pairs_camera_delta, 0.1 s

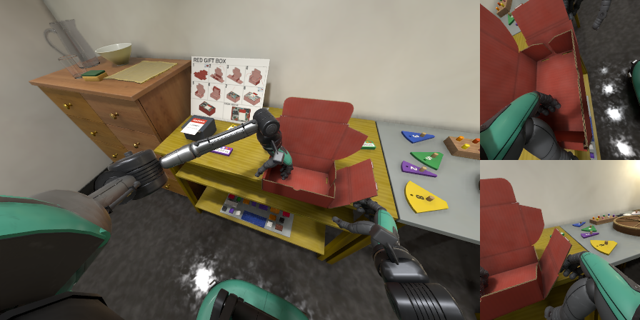R 300 144 448, -25 -1 97, 82 -54 20, 64, tips 15 8 124, 21 86 125, 4 87 125, -12 88 122, -27 89 109. L 113 54 571, -29 67 69, -95 -10 -30, 89, tips 15 5 124, 21 -98 126, 4 -99 125, -13 -99 121, -28 -98 105. Base. Camera 1222, -8 -67 -74

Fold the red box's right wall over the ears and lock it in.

R: position x=-3 y=-9 z=-9 rotation rx=-0.3 ry=+4.7 rz=-9.0 grip=+1 thumb thumb_x=+0 thumb_y=+1 thumb_z=+0 index index_x=+1 index_y=+1 index_z=+0 ring ring_x=+0 ring_y=+0 ring_z=+0 little little_x=+0 little_y=+0 little_z=+0 | L: position x=-4 y=+8 z=+7 rotation rx=-0.9 ry=-1.6 rz=+1.6 grip=+4 thumb thumb_x=+0 thumb_y=-1 thumb_z=+0 index index_x=+1 index_y=+0 index_z=+0 middle middle_x=+0 middle_y=-7 middle_z=+1 ring ring_x=+0 ring_y=+1 ring_z=+0 | base forward=+0 left=+0 turn_left=+0.0
